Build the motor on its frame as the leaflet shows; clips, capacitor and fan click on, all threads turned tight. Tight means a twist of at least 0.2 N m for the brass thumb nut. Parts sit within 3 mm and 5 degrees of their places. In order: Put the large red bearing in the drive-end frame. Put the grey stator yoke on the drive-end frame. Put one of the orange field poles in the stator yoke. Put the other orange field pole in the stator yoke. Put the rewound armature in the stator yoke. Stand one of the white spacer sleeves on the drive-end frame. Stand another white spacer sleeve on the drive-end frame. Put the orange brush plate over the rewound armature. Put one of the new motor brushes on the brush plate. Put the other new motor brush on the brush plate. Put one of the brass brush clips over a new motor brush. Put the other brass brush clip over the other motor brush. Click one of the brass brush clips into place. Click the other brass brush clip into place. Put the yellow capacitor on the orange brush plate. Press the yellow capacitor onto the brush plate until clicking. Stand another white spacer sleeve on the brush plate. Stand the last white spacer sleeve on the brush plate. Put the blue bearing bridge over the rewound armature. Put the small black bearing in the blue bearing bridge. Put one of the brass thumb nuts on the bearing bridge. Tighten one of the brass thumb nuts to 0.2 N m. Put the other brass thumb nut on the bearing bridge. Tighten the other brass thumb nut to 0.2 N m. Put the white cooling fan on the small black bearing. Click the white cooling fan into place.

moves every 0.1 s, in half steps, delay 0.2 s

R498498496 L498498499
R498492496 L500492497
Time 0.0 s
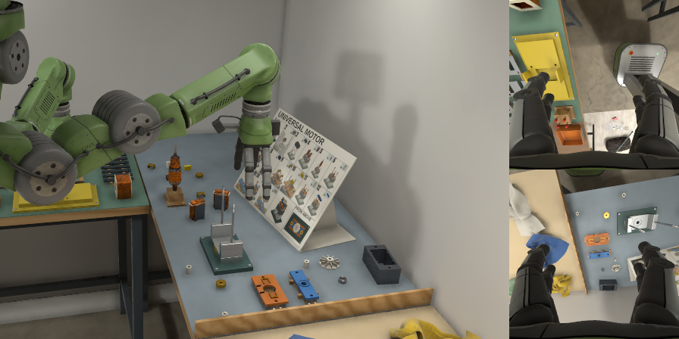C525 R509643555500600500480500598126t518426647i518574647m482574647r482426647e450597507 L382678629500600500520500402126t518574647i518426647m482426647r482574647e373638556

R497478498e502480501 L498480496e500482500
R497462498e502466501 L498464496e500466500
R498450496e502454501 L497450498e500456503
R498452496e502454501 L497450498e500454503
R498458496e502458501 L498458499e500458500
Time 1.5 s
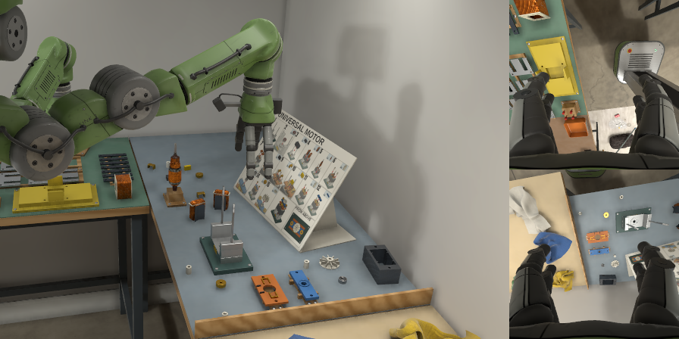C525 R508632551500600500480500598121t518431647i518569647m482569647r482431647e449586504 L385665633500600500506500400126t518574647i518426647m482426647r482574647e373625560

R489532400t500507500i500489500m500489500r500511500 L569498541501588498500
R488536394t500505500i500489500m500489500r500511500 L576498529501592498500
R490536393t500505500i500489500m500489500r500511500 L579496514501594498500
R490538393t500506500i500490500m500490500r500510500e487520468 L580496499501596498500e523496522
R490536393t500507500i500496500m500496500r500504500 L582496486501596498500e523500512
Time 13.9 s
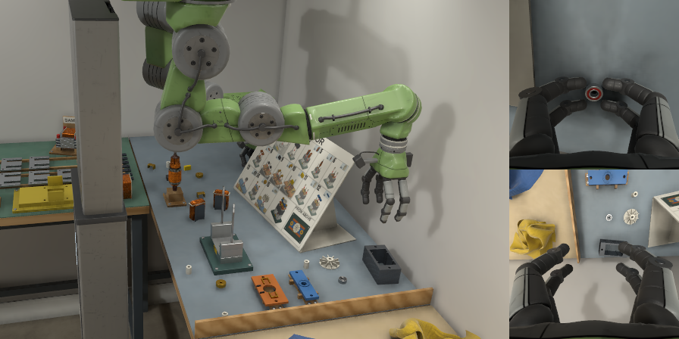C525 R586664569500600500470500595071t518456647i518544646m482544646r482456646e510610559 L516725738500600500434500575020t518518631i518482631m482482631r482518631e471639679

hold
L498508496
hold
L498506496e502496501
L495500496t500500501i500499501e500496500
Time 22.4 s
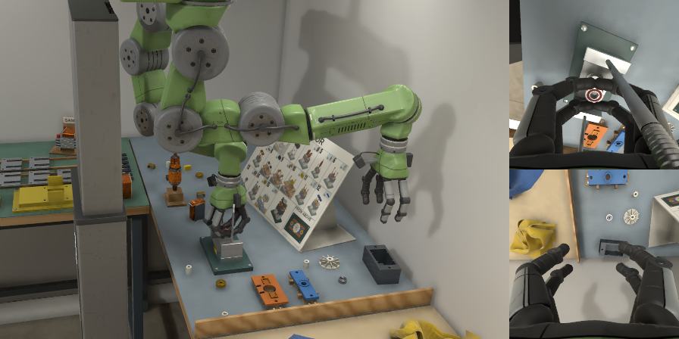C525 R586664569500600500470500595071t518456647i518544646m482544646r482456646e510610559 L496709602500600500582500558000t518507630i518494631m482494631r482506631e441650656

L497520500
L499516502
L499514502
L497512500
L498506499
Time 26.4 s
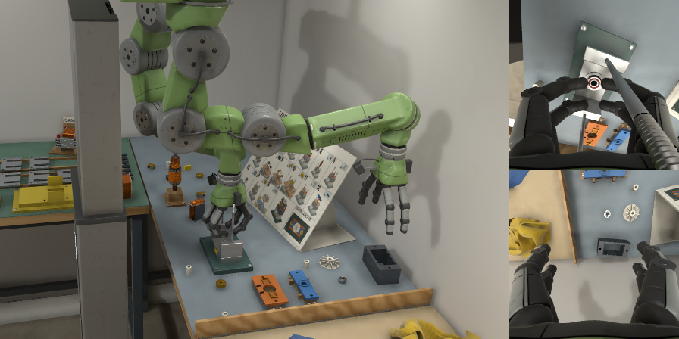C525 R588669572501600501471500596126t518427647i518572647m482572647r482428647e512617560 L496707602500600499582500558016t518516630i518484631m482484630r482516631e440649657

R505526516501502498500 L497468500
R510542527500504497500 L506446505
R514556535501506496500 L516432509
R518570540501506496500 L536432522
R520578544502506494500 L557444534
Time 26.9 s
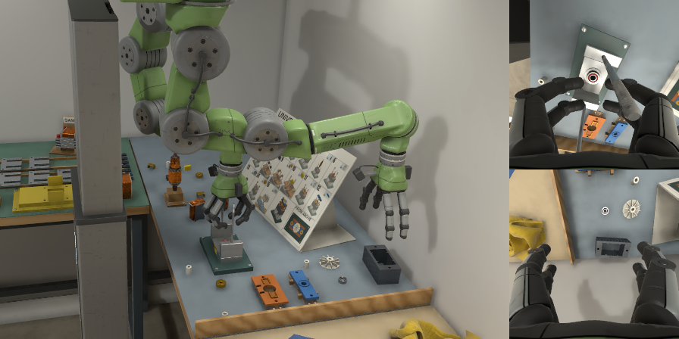C525 R590678577502600501474500596126t518428647i518572647m482572647r482428647e513621562 L497697603500600499582500558027t518522630i518478631m482478631r482522631e441646656

R521580545502506494500 L569460548
R521580545502508494500 L570476559
R518572543500506493500 L558486573
R514562538500506493500 L540492587
R511546528502504494500 L522494595
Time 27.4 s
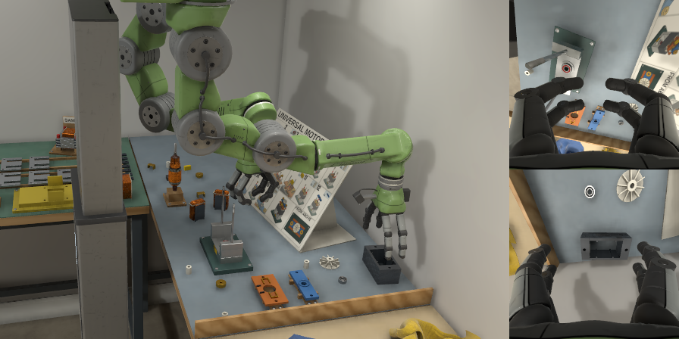C525 R597700590506600501480501598126t518428647i518572647m482572647r482428647e519629567 L515687619500600499582501558028t518522630i518478631m482478631r482522631e446643650

R507530520 L509496599
R502516511502502497500 L505498598
L502502598
L499504592
L499506579
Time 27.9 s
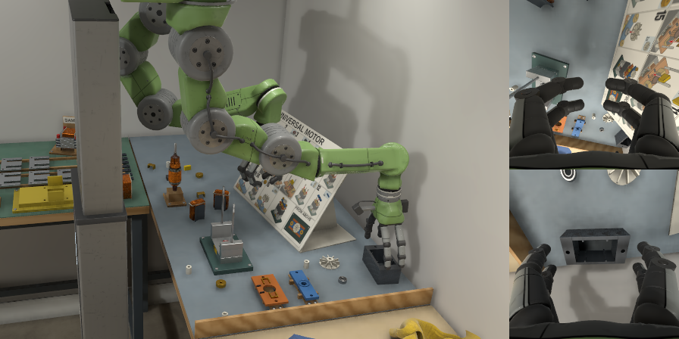C525 R598706594508600502482500598126t518428647i518572647m482572647r482428647e520631569 L518686643500600498582501558028t518522630i518478631m482478631r482522631e443641650

L498512553
L497516530
L498512513503500500500
L499504504
hold
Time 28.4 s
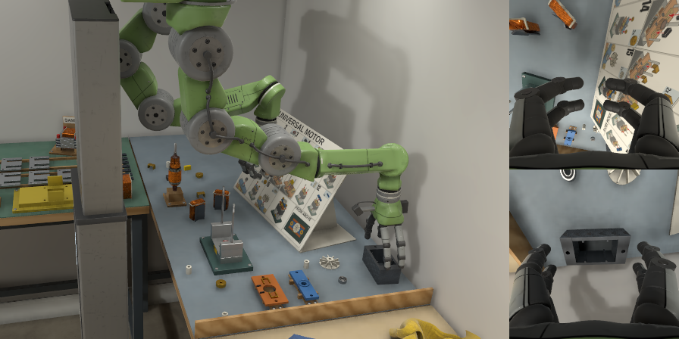C525 R598706594509600502482500598126t518428647i518572647m482572647r482428647e520631569 L518689656500600499582501558028t518522630i518478631m482478631r482522631e442641649

hold
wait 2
R498516503
R498530506
R498534503
R500526500
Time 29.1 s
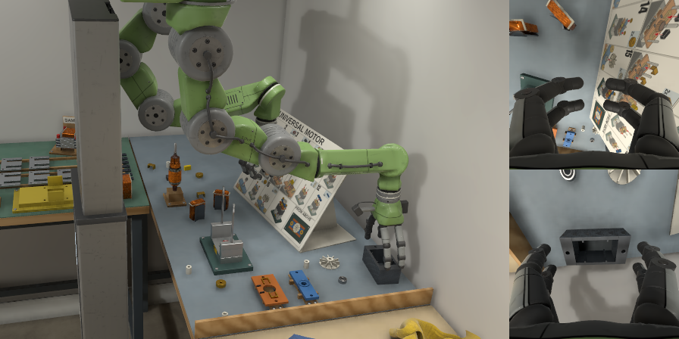C525 R598709594508600502482500598126t518428647i518572647m482572647r482428647e521632569 L518689656500600500582500558028t518522630i518478631m482478631r482522631e442641649

R498522499
R498514499
R497506500
hold
hold
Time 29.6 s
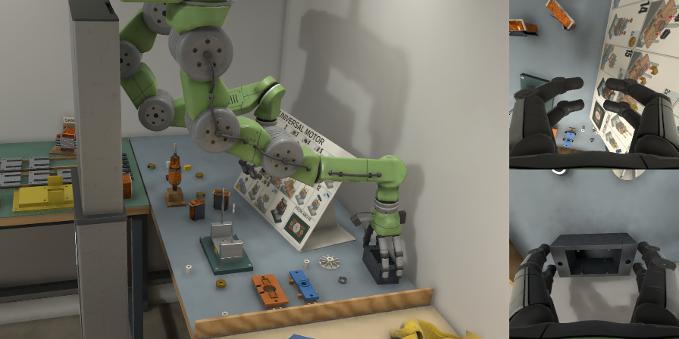C525 R599715594509600502482500598126t518428647i518572647m482572647r482428647e522633570 L518689656500600500582500558028t518522630i518478631m482478631r482522631e442641649

Rt500502500i500497500m500497500r500502500
Rt500505500i500495500m500495500r500505500
hold
Rt500504500i500496500m500496500r500504500
Rt500503500i500496500m500496500r500504500
Ri500496500m500496500r500504500
Rt500503500i500496500m500496500r500499500
Rt500506501i500489502m500489502r500512502
R498498499t500524503i500463502m500463502r500538502
Rt500541500i500440493m500440493r500562493
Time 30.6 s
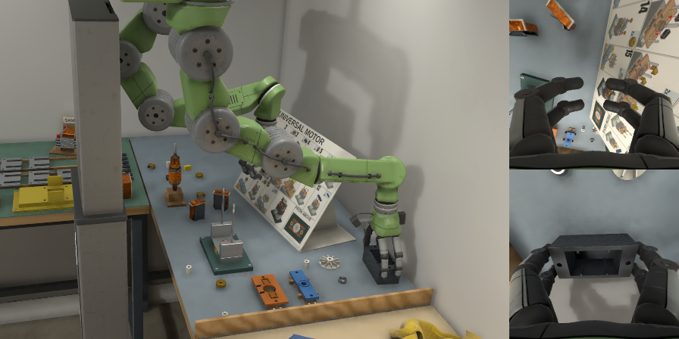C525 R598715594509600502482500598109t518436647i518562647m482562647r482437647e522633570 L518689656500600500582500558028t518522630i518478631m482478631r482522631e442641649

Rt500546498i500434489m500434489r500568489
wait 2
Rr500566489
hold
R497496500
R497478500
R493456500e491486498 Le502502501
R482426504
R467418508
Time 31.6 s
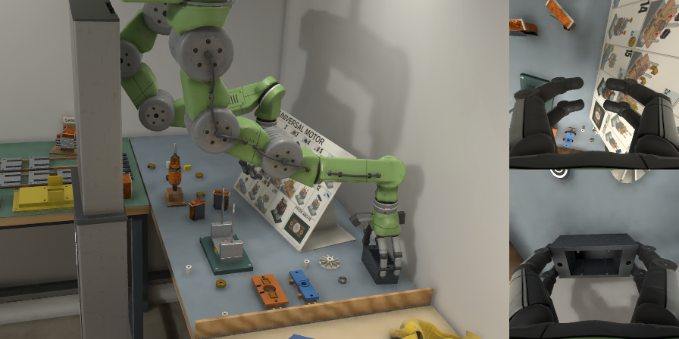C525 R598712594508600502482500598109t518437647i518562647m482562647r482437647e520633569 L519690656500600500582500558028t518522630i518478631m482478631r482522631e442641649

R460448508
R462490507
R476528505 L497500500
R493546502
R504542501
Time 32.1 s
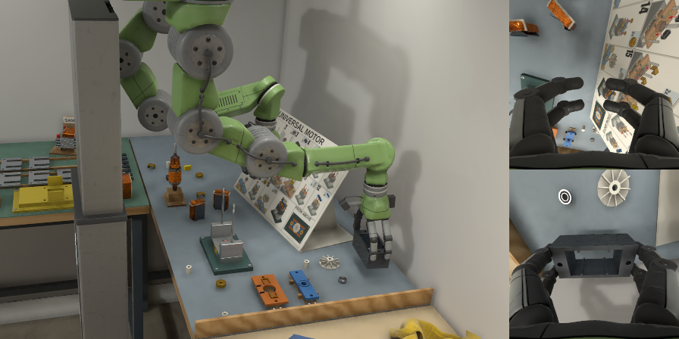C525 R589707595509600502482500598109t519437647i518562647m482562647r482437647e512634568 L518689656500600500582500558028t518522630i518478631m482478631r482522631e442641649

R500530500
R498510499
R496502499t500534500i500449496m500448496r500551496
Rt500511502i500482502m500482502r500518502
Rt500499500i500501500m500501500r500499500
